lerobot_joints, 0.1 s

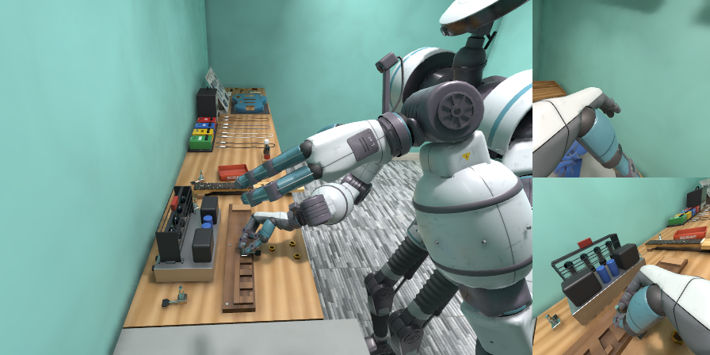R joints 27 14 -41 114 -31 -82 122, 662 -25 57, 67 35 -65, 44 -90 -3, 0, tips 22 43 153, 24 72 155, 9 55 79. L joints 51 40 2 133 36 -94 90, 660 298 506, 60 -57 -56, -71 -70 -5, 119, tips 21 14 152, 30 -130 154, 6 -130 154. Torso joints 523. Base. Camera 765 720 738, -19 -85 -49, -98 20 3
{"right_j1.pos": 27.1, "right_j2.pos": 14.3, "right_j3.pos": -41.0, "right_j4.pos": 113.9, "right_j5.pos": -31.4, "right_j6.pos": -82.0, "right_j7.pos": 122.4, "right_grip.pos": 0, "right_thumb_x.pos": 22.2, "right_thumb_y.pos": 42.9, "right_thumb_z.pos": 153.0, "right_index_x.pos": 24.5, "right_index_y.pos": 71.8, "right_index_z.pos": 155.1, "right_middle_x.pos": 8.8, "right_middle_y.pos": 55.3, "right_middle_z.pos": 79.2, "left_j1.pos": 50.8, "left_j2.pos": 40.3, "left_j3.pos": 1.7, "left_j4.pos": 133.4, "left_j5.pos": 36.4, "left_j6.pos": -94.4, "left_j7.pos": 90.3, "left_grip.pos": 100, "left_thumb_x.pos": 21.4, "left_thumb_y.pos": 13.5, "left_thumb_z.pos": 151.9, "left_index_x.pos": 29.9, "left_index_y.pos": -129.6, "left_index_z.pos": 153.6, "left_middle_x.pos": 5.8, "left_middle_y.pos": -130.1, "left_middle_z.pos": 154.5, "t1.pos": 523.1, "forward.pos": 0.0, "left.pos": 0.0, "turn_left.pos": 0.0}

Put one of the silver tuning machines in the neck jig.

{"right_j1.pos": 27.0, "right_j2.pos": 14.0, "right_j3.pos": -41.0, "right_j4.pos": 113.6, "right_j5.pos": -31.9, "right_j6.pos": -82.2, "right_j7.pos": 122.7, "right_grip.pos": 1, "right_thumb_x.pos": 22.2, "right_thumb_y.pos": 42.1, "right_thumb_z.pos": 152.9, "right_index_x.pos": 24.7, "right_index_y.pos": 72.7, "right_index_z.pos": 155.1, "right_middle_x.pos": 8.7, "right_middle_y.pos": 55.3, "right_middle_z.pos": 79.1, "left_j1.pos": 50.8, "left_j2.pos": 40.3, "left_j3.pos": 1.7, "left_j4.pos": 133.3, "left_j5.pos": 36.4, "left_j6.pos": -94.4, "left_j7.pos": 90.2, "left_grip.pos": 100, "left_thumb_x.pos": 21.3, "left_thumb_y.pos": 13.5, "left_thumb_z.pos": 151.9, "left_index_x.pos": 29.9, "left_index_y.pos": -129.5, "left_index_z.pos": 153.6, "left_middle_x.pos": 5.8, "left_middle_y.pos": -130.0, "left_middle_z.pos": 154.5, "t1.pos": 523.0, "forward.pos": 0.1, "left.pos": 0.0, "turn_left.pos": 0.0}
